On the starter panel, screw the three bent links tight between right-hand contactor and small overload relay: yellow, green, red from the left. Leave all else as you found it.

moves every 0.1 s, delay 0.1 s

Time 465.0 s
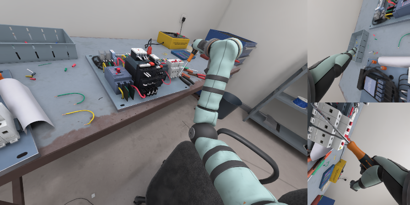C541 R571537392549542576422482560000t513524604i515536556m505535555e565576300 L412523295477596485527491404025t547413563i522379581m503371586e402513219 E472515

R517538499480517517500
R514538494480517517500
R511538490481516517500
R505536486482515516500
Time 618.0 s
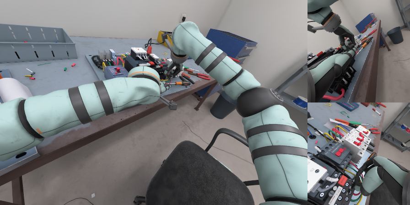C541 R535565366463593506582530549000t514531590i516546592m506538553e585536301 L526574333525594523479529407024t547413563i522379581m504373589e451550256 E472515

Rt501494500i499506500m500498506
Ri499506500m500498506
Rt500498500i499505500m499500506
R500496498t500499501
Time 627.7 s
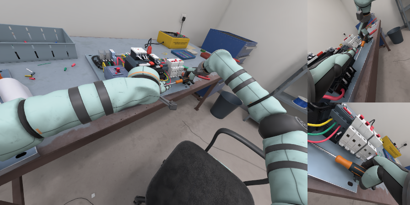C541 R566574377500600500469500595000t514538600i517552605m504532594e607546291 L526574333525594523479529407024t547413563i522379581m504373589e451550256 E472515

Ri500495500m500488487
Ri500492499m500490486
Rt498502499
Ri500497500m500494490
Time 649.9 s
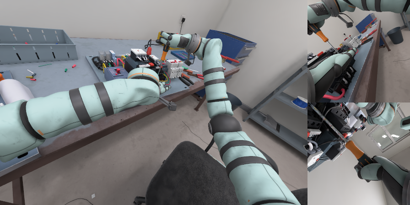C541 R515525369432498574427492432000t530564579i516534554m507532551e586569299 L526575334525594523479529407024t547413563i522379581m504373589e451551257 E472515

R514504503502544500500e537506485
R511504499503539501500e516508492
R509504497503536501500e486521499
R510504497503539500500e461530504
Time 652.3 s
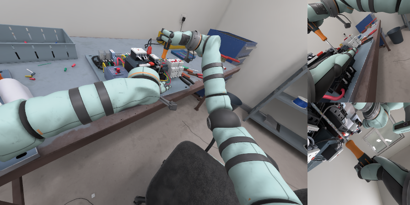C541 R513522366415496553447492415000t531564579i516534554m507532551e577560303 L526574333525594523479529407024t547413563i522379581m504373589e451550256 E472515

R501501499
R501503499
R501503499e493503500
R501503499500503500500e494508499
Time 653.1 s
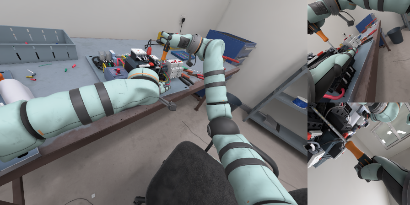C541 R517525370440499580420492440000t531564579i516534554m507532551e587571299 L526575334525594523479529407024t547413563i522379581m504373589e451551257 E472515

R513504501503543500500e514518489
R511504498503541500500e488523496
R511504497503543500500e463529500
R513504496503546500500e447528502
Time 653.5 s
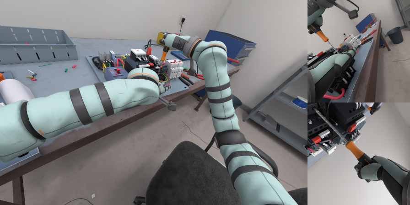C541 R525525372499499600400494499000t531564579i516534554m507532551e583578298 L526575334525594523479529407024t547413563i522379581m504373589e451551257 E472515

R513503493503547500500e440522501
R511503491503546500500
R507499491503532499500
R501494494
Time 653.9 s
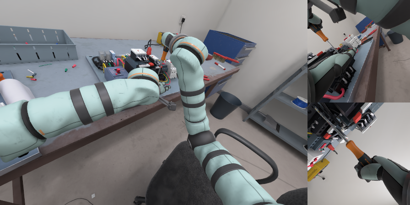C541 R532525368559499580420493559000t531564579i516534554m507532551e560582298 L526575334525594523479529407024t547413563i522379581m504373589e452551257 E472515

R497493501503489499500
R493494505502468499500
R490496505502457499500
R487497504501454500500
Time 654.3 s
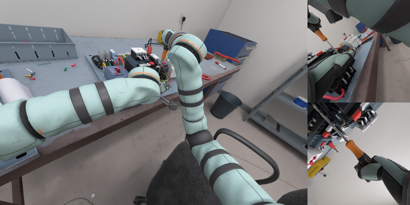C541 R530523369537497593407494537000t531564579i516534554m507532551e574580297 L526574334525594523479529407024t547413563i522379581m504373589e451550256 E472515

R485498502500454500500e555479495
R486498500500455500500e536478497
R488497499499456501500e505487503
R488496497499455502500e479489511
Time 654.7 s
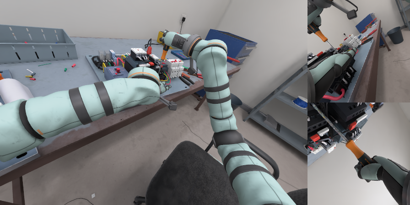C541 R521524371472498596404494472000t531564579i516534554m507532551e589573297 L526575334525594523479529407024t547413563i522379581m504373589e451551256 E472515

R486496493500453502500e466480516
R486496490501454501500
R490495490501467501500
R496496494501486501500
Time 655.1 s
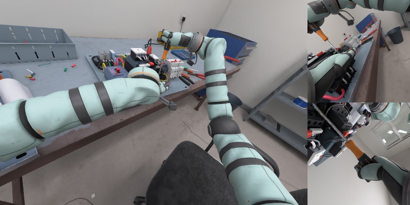C541 R514523367419497559442492419000t531564579i516534554m507532551e576561303 L526575334525594523479529407024t547413563i522379581m504373589e451550256 E472515

hold
hold
R499501498
R499503498
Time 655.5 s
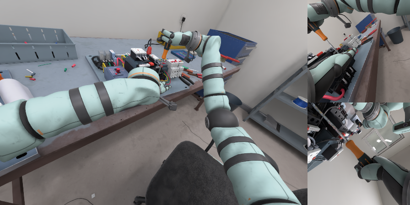C541 R514523367415496553447493415000t531564579i516534554m507532551e575561303 L526575334525594523479529407024t547413563i522379581m504373589e451550256 E472515

R500503498
R501503499499503500500
R504504503499519499500
R509505507500536499500
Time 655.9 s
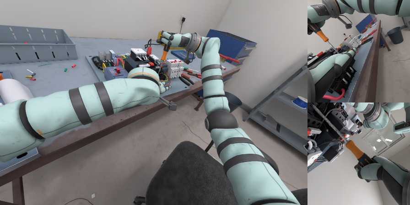C541 R514524367418497558443492419000t531564579i516534554m507532551e579566302 L526575334525594523479529407024t547413563i522379581m504373589e451551257 E472515

R513504506500544500500
R514504504501545500500e534519483
R513504500503542500500e518515489
R511504497504540500500e492522495
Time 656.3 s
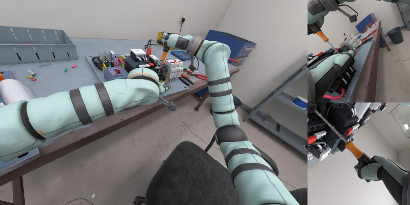C541 R521525372469499595405493469000t531564579i516534554m507532551e592573296 L526575334525594523479529407024t547413563i522379581m504373589e451551257 E472515

R511504497503542500500e465529501
R513504496503545500500e448528503
R513504493503547500500
R511503490503547500500
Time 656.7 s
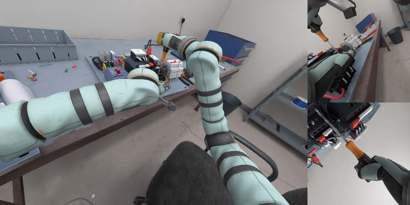C541 R529525370531498595405494530000t531564579i516534554m507532551e572581298 L526575334525594523479529407024t547413563i522379581m504373589e451551257 E472515

R507499491503534499500
R502494494
R498493500502491499500
R493494505502470499500
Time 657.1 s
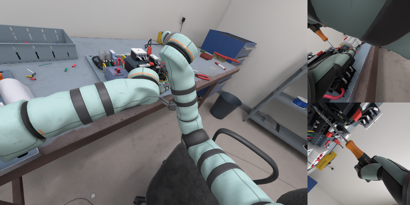C541 R533524367562498579421493561000t531564579i516534554m507532551e563581298 L526575334525594523479529407024t547413563i522379581m504373589e452550256 E472515

R490496505502458500500
R488497504501454500500
R486498502500454500500e556479494
R486498501500457500500e540477496
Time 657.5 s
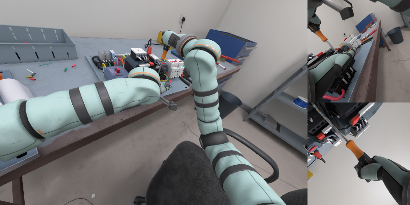C541 R525523370506497600400494506000t531564578i516534554m507532551e587576296 L526575334525594523479529407024t547413563i522379581m504373589e451550256 E472515

R488497500499458501500e509486502
R488497498499456501500e481491510
R486497494500453501500e466484515
R486496491501453502500
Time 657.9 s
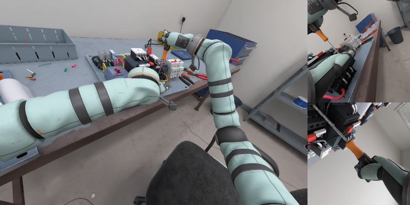C541 R518524370445498583417493445000t531564578i516534554m507532551e584569299 L526575334525594523479529407024t547413563i522379581m504373589e451550256 E472515

R489495490501464502500
R495496493501483501500
hold
hold
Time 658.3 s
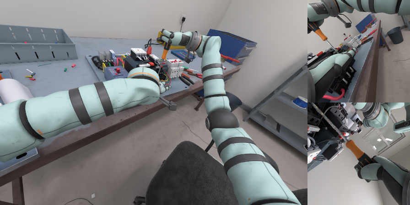C541 R514523367416495554447492416000t531564578i516534554m507532551e576561303 L526575334525594523479529407024t547413563i522379581m504373589e451550256 E472515

hold
R499501498
R499503499
R499504499
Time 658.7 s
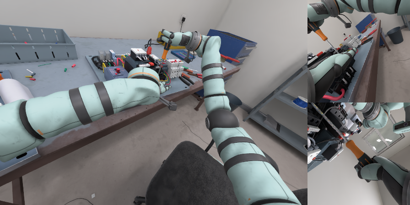C541 R514523367416496554447492416000t531564578i516534554m507532551e576561303 L526575334525594523479529407024t547413563i522379581m504373589e451550256 E472515

R500503499500503500500
R505504502499519499500
R510505507499536499500
R514505507501544500500
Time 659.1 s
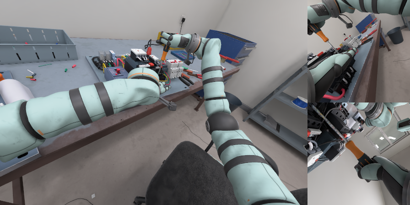C541 R515525369427498569431492428000t531564578i516534554m507532551e583569300 L526575334525594523479529407024t547413563i522379581m504373589e451551257 E472515

R515504505502546500500
R513504500503543500500
R510504497504538500500
R510504497504540500500
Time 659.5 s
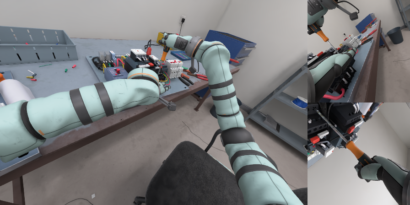C541 R523525372482499598402494482000t531564578i516534555m507533552e593572296 L526575334525594523479529407024t547413563i522379581m504373589e451551257 E472515

R513504497503545501500
R514503494503548501500e436528505
R512503490503549500500
R508502490503538499500
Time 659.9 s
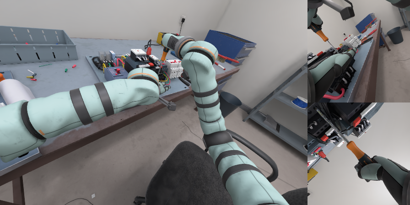C541 R531525369543499590410493543000t531565578i516534555m507533553e569581299 L526575334525594523479529407024t547413563i522379581m504373589e451551257 E472515

R503501493503519499500
R502501497
R502501499502504498500
hold
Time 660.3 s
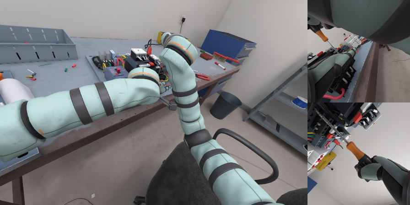C541 R533525367563498578422492562000t531565578i516534555m507534553e563581298 L526575334525594523479529407024t547413563i522379581m504373589e451551257 E472515

hold
R500495501501498498500 L498501495
R501486502501491498500 L497504487
R504481505501482498500 L496498479497500501500
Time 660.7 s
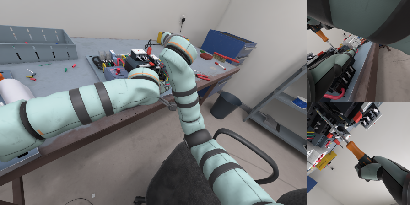C541 R533524367560498580420493560000t531565578i516534554m507533552e565580298 L526575332525594523479529407024t547413563i522379581m504373589e449552256 E472515

R506484508500474498500 L494487472492499502500m500498497
R508489513500469499500 L494478468487498504500
R509493517500468499500 L493472468483497506500
R507494518499467499500 L485467468483495507500e496462497
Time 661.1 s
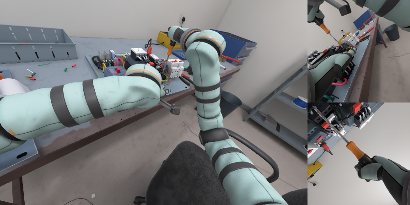C541 R534519373525497597403495525000t531565578i516534554m507533552e585573298 L523570320520597511480515403024t547413563i522379581m504374589e446543256 E472515

R504494517499467499500e530477496 L476460468486493508500
R496494515499468500500e507480503 L465458471489492509500
R485495514499468500500e483483511 L456460476492492508500
R477497513499468500500 L449466484496492506500
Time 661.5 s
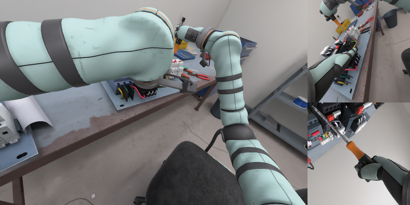C541 R532517381478499597403496478000t531565578i516534554m507533552e589564299 L510554307509599495490496401024t547413563i522379581m504374589e438526252 E472515

R474497511499468499500 L444471492499492504500
R477499508500472499500 L442473496500493504500
R483503506500480500500 L441474496501493504500
R489504503499489500500 L440475496501493503500
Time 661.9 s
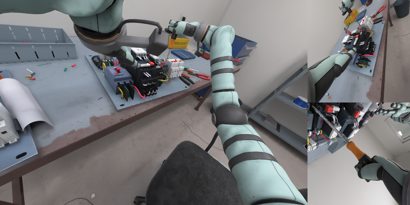C541 R522517385438500578422497438000t531565578i516534554m507533552e574550304 L487542304503600494502494400024t547413563i522379581m504374589e424518243 E472515

L441476495501494504500
R499500498 L441479494500494505500
L440482493499494507500
L440484492497494508500
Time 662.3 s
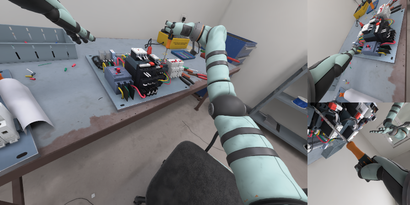C541 R519518386433500574426496433000t531565578i516534554m507533552e572548305 L460533303498600496511496401024t547413563i522379581m504374589e412515233 E472515

L440486490497495508500
L439487489497495508500
L439488489496495509500e487503487
L440487490496494509500e490504490
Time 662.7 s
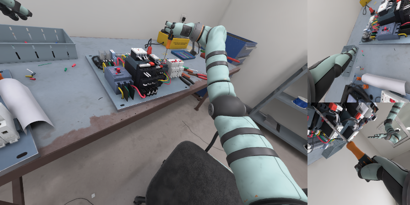C541 R520518386433500575425496434000t531565578i516534554m507533552e572548305 L433527299487599490520493402024t547413563i522379581m504374589e404514224 E472515

L440487490497494509500
L456490492498496507500
L481496495
hold
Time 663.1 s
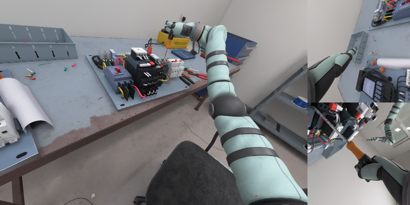C541 R520518386434501575425496434000t531565578i516534554m507533552e572548305 L412523295478596485527492404024t547413563i522379581m504374589e401514220 E472515

hold
hold
L500498499
R501499498
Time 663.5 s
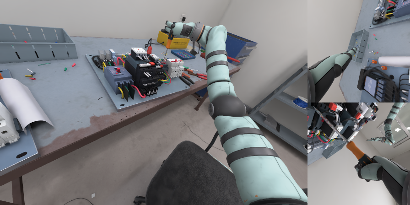C541 R520518386434501575425496434000t531565578i516534554m507533552e572548305 L412523295477596485527492404024t547413563i522379581m504374589e401514220 E472515

R503500497
R504501497499500500500
R503501498
hold
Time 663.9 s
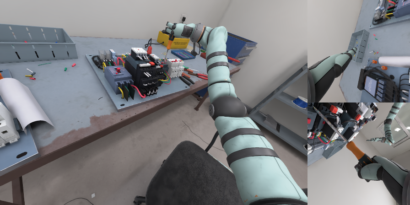C541 R521519386434501575425496434000t531565578i516534554m507533552e573549304 L412523295477596485527492404024t547413563i522379581m504374589e401514220 E472515

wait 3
R499499498
R499500498
hold
R500499497
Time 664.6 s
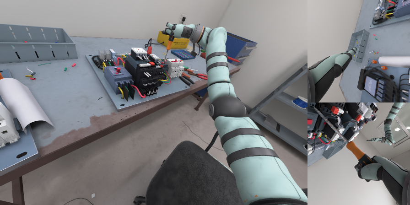C541 R521520386434501575425496434000t531565578i516534554m507533552e573549304 L412523295477596485527492404024t547413563i522379581m504374589e401514220 E472515

hold
hold
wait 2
R501498498
R502498498
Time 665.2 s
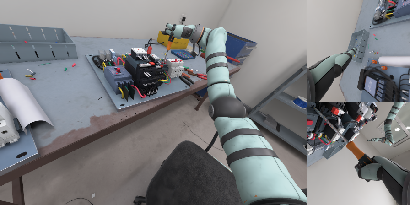C541 R521520386434501575425496434000t531565578i516534554m507533552e573549304 L412523295477596485527492404024t547413563i522379581m504374589e401514220 E472515

R501498498
hold
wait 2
R499498498
hold
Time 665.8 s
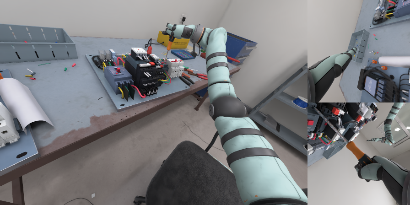C541 R521520386434501575425496434000t531565578i516534554m507533552e573549304 L412523295477596485527492404024t547413563i522379581m504374589e401514220 E472515

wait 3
R500498497
hold
R501498497
hold
hold
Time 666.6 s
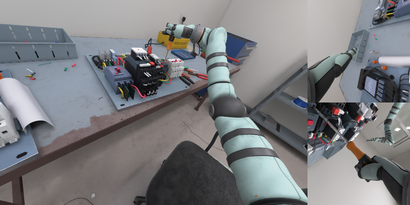C541 R521520386434501575425496434000t531565578i516534554m507533552e573549304 L412523295477596485527492404024t547413563i522379581m504374589e401514220 E472515

hold
R499500497
R499502498
R500502498
R500501497
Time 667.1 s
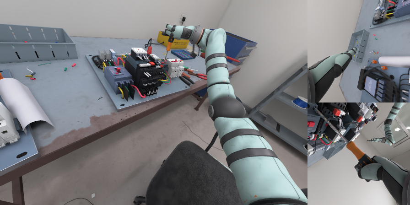C541 R521521386434501575425496434000t531565578i516534554m507533552e573550304 L412523295477596485527492404024t547413563i522379581m504374589e401514220 E472515

R500501498
hold
R500501499
hold
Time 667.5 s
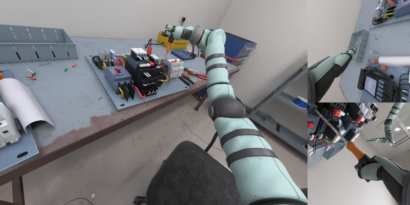C541 R521521386433502575425495434000t531565578i516534554m507533552e573550305 L412523295477596485527492404024t547413563i522379581m504374589e401514220 E472515

R501501499501502500500
R506502502500516499500
R511503505500531499500
R514503503501538500500
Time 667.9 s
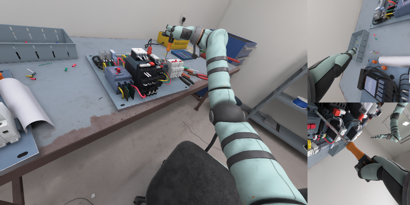C541 R524521388453504588412496453000t531565578i516534554m507533552e580558303 L412523295477596485527492404024t547413563i522379581m504374589e401514220 E472515

R515503501502540500500
R513503499503540500500
R511503496503540500500
R512503495503542499500
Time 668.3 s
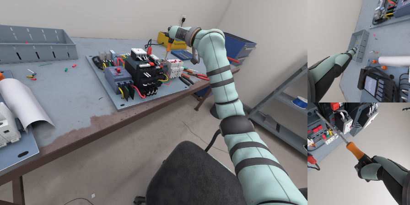C541 R531522389510504599401497511000t531565578i516534554m507533551e587564301 L412523296477596485527492404024t547413563i522379581m504374589e401515221 E472515

R514503494502544499500
R514503492502546500500
R512503489502547499500
R510502486502548498500
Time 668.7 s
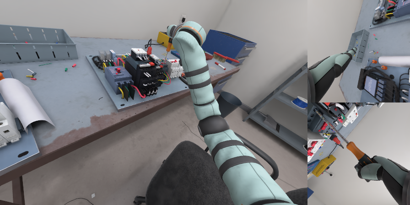C541 R539522385569504572428496569000t531565578i516534554m507533551e566568303 L412523296477596485527492404024t547413563i522379581m504374589e402514221 E472515

R507502484501548498500
R503500484501541497500
R500495489502523497500
R500492497502503497500
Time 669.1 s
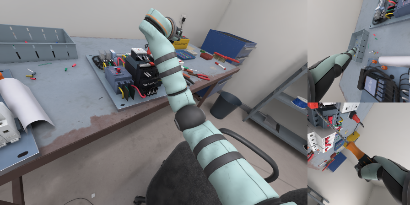C541 R542521378597503526474497597000t531565578i516534554m507533551e547561302 L412523295477596485527492404024t547413563i522379581m504374589e402514220 E472515

R500493506501479499500
R498496511500462500500
R495498512500456499500 L502498498
R492498512501454499500e556509498
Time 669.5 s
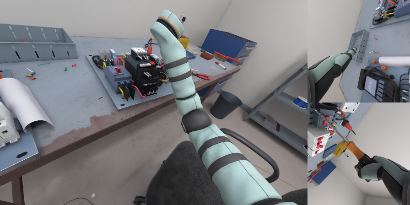C541 R540520383575502566434497575000t531565578i516534554m507533551e561567303 L412522295477596485527492404024t547413563i522379581m504374589e401514220 E472515

R488499510500453500500e558500496
R487499507500453500500
R486499505500453500500
R487499503499454501500e528484496
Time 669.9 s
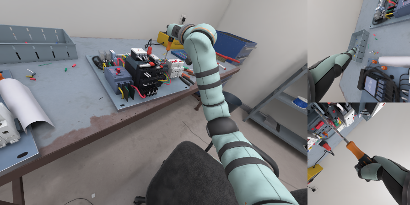C541 R531520388516501599401498516000t531565578i516534554m507533551e585564300 L412523295477596485527492404024t547413563i522379581m504374589e401514220 E472515

R488498501498455501500e498491502
R486497499500455501500e476488509
R485497496501457502500
R487495493501461502500
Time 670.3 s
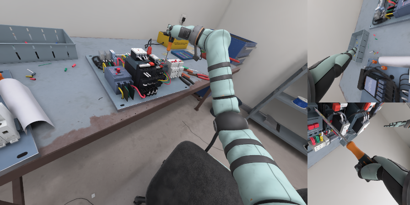C541 R524521388453502588412496453000t531565578i516534554m507533551e579558303 L412523295477596485527492404024t547413563i522379581m504374589e401514220 E472515

R491495492501473501500
R495497493
hold
hold
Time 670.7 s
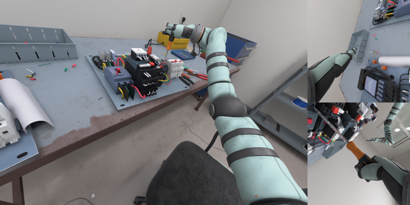C541 R521520386433501575426496433000t531565578i516534554m507533551e573549305 L412523295477596485527492404024t547413563i522379581m504374589e401514220 E472515

hold
R500498498
hold
R500501497
R500503497
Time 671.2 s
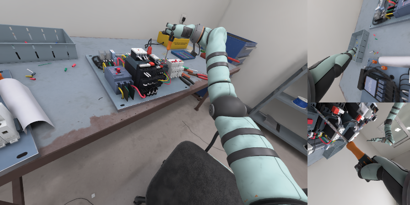C541 R521520386434501575425496434000t531565578i516534554m507533551e573549305 L412523295477596485527492404024t547413563i522379581m504374589e401514220 E472515

R500504497
R502503499500504500500
R507503502499519499500
R511504504499533499500
